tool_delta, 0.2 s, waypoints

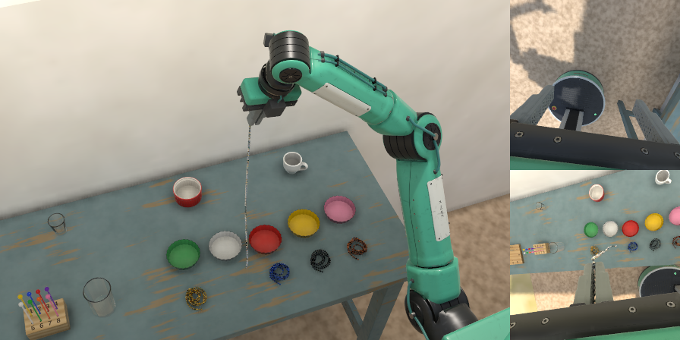R 7 886 846, -29 94 18, 91 21 36, 3. L 29 1201 255, 0 100 0, -39 0 92, 110. Camera 1523, 1 78 63, 100 -1 0

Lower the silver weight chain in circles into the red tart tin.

R520524501500500500497 L500500500500500500500
